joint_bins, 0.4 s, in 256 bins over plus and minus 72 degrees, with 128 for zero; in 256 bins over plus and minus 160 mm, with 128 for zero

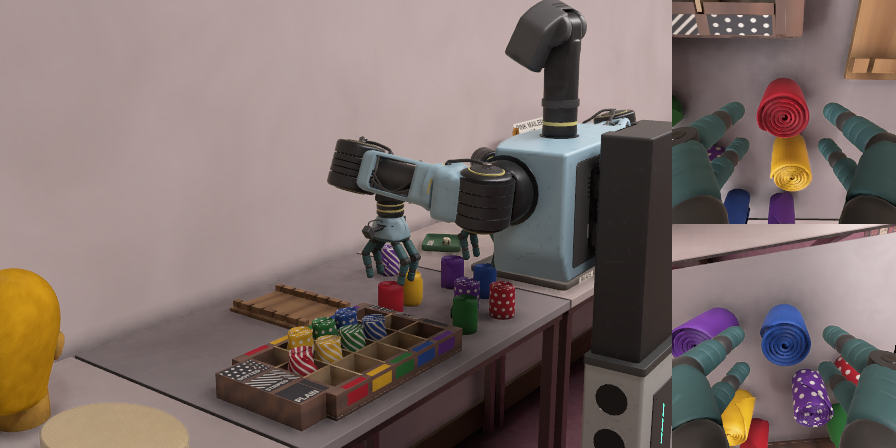R joints 101 81 -113 130 -97 79 59, 367 -285 916, 0 0 -100, -99 16 0, 66, tips 19 -41 131, 19 41 131, -19 41 131, -19 -41 131. L joints 97 1 -108 76 -79 74 71, 471 -49 916, 0 0 -100, 100 -3 0, 66, tips 19 41 131, 19 -41 131, -19 -41 131, -19 41 131. Torso joints 706. Base. Camera -633 1519 1536, 60 -76 -25, -78 -62 -2

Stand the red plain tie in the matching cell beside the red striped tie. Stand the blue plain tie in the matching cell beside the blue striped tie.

125 126 126 126 125 124 129 130 128 132 128 128 124 128 128 123 128 128 132 128 125 127 126 126 126 126 128 131 128 123 128 128 132 128 128 132 128 128 124 128 128 128 128 128
